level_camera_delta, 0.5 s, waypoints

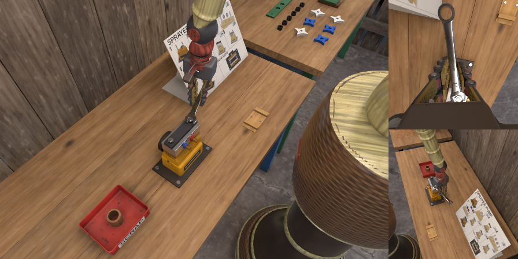R 10 715 669, -3 100 2, 92 4 -39, 18. Camera 902, 0 80 60, 100 0 0

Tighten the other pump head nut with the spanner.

R524501488498516497482
